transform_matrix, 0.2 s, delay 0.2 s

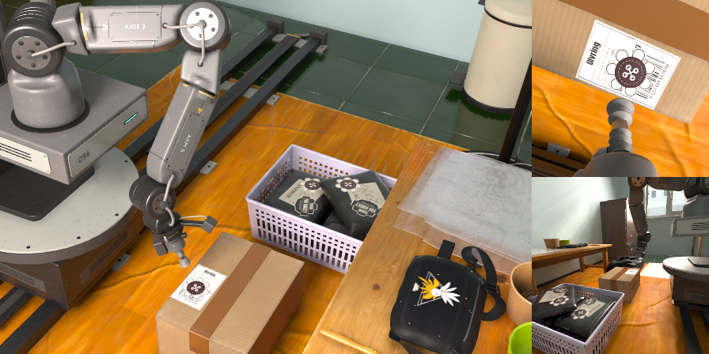R 402 -29 218, 26 14 -96, 56 -83 3, 40. Camera 961 -859 1253, -32 71 -62, 90 44 4
matrix: 0.785 0.562 0.260 0.402 0.546 -0.827 0.138 -0.029 0.293 0.033 -0.956 0.218; gripper: 0.040

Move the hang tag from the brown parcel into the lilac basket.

matrix: 0.792 0.566 0.231 0.402 0.555 -0.824 0.115 -0.031 0.255 0.037 -0.966 0.213
